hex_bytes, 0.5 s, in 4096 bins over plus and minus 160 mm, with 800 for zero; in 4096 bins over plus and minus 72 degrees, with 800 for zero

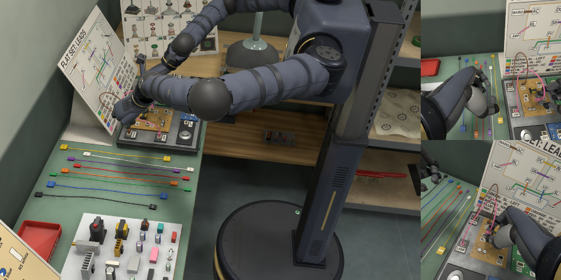R -130 994 1338, 3 95 -32, -99 8 15, 0, tips 15 36 124, 17 54 126, 7 45 63, -10 43 56, -22 42 51. L -170 943 1189, 18 84 51, 95 -29 14, 15, tips 18 -26 106, 17 -68 108, 6 -44 74, -10 -40 66, -21 -39 60. Base. Camera 1899, 5 65 76, 100 -7 0

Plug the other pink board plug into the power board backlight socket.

7268C6A9879C7B3786FFF8008008008008008008008008008008008008008008008097FA80F7FC7F3805D92800800800800800800800800800800800800800800800800800800
